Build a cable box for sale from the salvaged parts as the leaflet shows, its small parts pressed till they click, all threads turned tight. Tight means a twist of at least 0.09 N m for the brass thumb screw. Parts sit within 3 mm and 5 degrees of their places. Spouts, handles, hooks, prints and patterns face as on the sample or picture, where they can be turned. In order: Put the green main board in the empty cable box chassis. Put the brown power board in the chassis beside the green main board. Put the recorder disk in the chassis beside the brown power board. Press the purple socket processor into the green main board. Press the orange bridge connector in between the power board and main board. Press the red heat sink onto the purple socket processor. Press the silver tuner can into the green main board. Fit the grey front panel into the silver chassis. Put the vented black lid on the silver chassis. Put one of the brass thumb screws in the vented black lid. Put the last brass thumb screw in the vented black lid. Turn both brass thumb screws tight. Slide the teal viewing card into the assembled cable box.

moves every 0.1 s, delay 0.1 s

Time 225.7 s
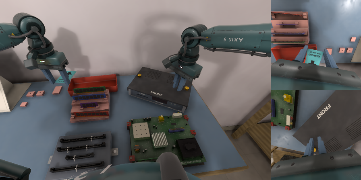C544 R546593349500600500441500581014e588520289 L429586345499600500401499512053e380539290

L559501477499505499500
L560499480500506499500
L561498481500507500500e530496533
L562497483499508500500e538494536
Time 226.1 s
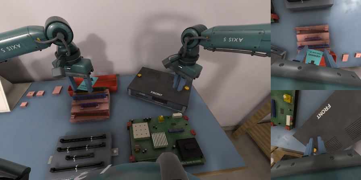C544 R546593349500600500441500581014e588520289 L456585335499600500402499521053e391538303

R500500500 L561496486499509499500e544496535
L561495488500509499500e547496532
R500501500 L560496489500509499500e549496528
L551502491500508499500e545498521
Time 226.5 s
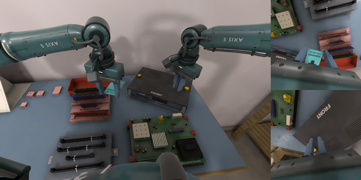C544 R546593349500600500441500581014e588520289 L483583329499600500406499534053e412536317

L539509493500506499500
L521514496
L507516499
L501511500
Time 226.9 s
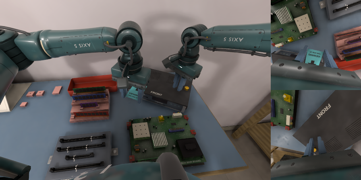C544 R546593349500600500441500581014e588520289 L497588326500600500409500541053e421538321

hold
hold
hold
hold
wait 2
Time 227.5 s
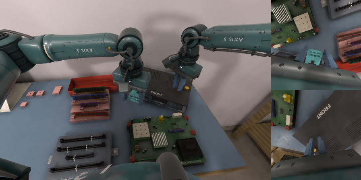C544 R546593349500600500441500581014e588520289 L497589326500600500409500541053e421538321

R500506500500500499500 L500514501500500501500
R500511500 L500527502
R500512501 L500530502501499501500
R501511501 L499527501
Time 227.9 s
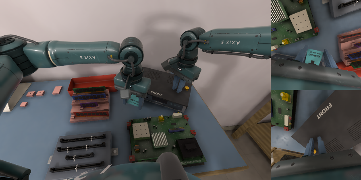C544 R546596349501600500441500581014e587521290 L497599326499600500408499540053e422543321

R501509500 L500521501
R500509500 L501516503
L503509506
L504504509
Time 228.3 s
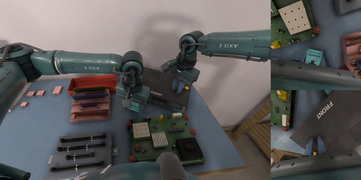C544 R546597349501600501441500581014e587522291 L498606328499600501408499540053e423546322

L504501510
L504500509
L503500506
L501500503
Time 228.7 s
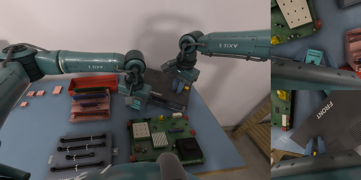C544 R546597349501600500441500581014e587522291 L499606331499600501408499540053e425546322

hold
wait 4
L500501502
hold
hold
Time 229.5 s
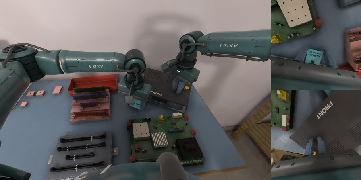C544 R546597349501600500441500581014e587522291 L499606332499600501408499540053e424546322

hold
L503501506
L505500512
L506500514
L506500513
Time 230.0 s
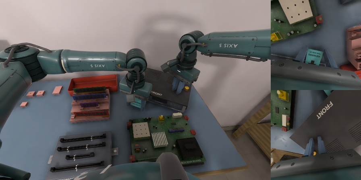C544 R546597349501600500441500581014e587522291 L500606335499600501408499540053e427546323

L505500514
L505500515
L505501515
L505501514
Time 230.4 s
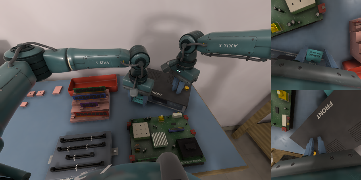C544 R546597349501600500441500581014e587522291 L503606340499600500409499540053e430546324

L504501512
L504500511
L503500510
L503501509
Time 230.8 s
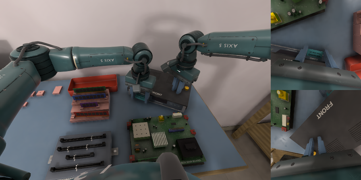C544 R546597349501600500441500581014e587522291 L505606344499600500408499540053e433546324

hold
hold
L501500505
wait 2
R500506500 L500501504501499499493
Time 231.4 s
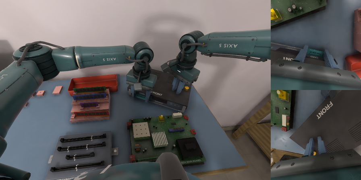C544 R546597349501600501441500581014e587522291 L505606345498600500408499540053e433546325

R500503500500500500500 L500501502501500499511
R500502500
hold
hold
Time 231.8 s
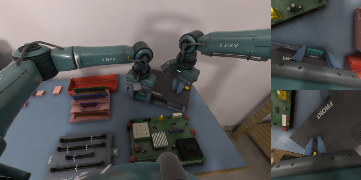C544 R546597349501600500441500581014e587522290 L505606345499600500409499540064e433546324

L500500499
R500498500 L498496497
R500493500 L497491495
R501481500 L497479496
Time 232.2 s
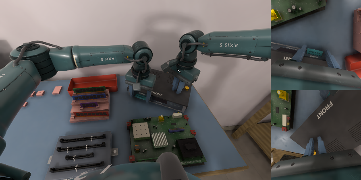C544 R546596349501600500441500581014e587521290 L504604344499600501408499540064e431545324

R504471498500500500540 L495467500500500500536
R517467494500500500540e512481488 L484459508
R530468491500500500540e520481483 L473457514
R533472491500500500540 L471460513
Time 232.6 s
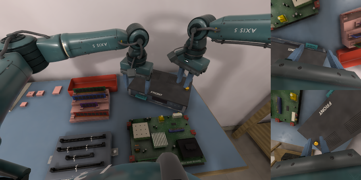C544 R553582347501600501441500581035e593514285 L497587347499600501408499540088e426538323

R529478493499500500540 L475466509
R521484496499500500540 L482475506
R513490499500500500540 L487484504
R506495500500500499538 L493493502
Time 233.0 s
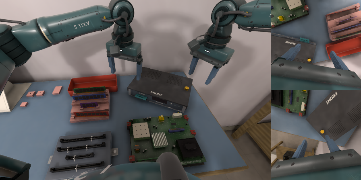C544 R563575344501600500441500581071e599511280 L489576350499600501408499540100e420533321

hold
hold
hold
hold
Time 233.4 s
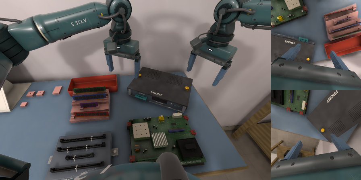C544 R563574344501600500441501581100e599511280 L488575350499600500408499540100e420533320

hold
L500500499
hold
L500500499
hold
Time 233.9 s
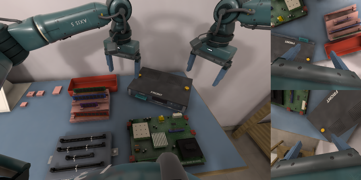C544 R563574344501600500441501581100e599511280 L488575350499600500408499540100e420533320

hold
hold
hold
hold
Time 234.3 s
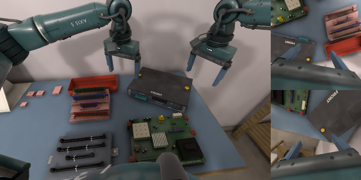C544 R563574344501600500441501581100e599511280 L488575349499600500408499540100e420533320

hold
hold
hold
hold
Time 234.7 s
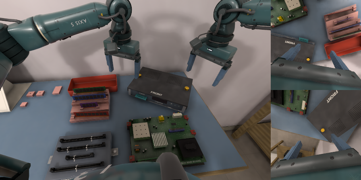C544 R563574344501600500441501581100e599511280 L488575349499600500408499540100e420533320

done
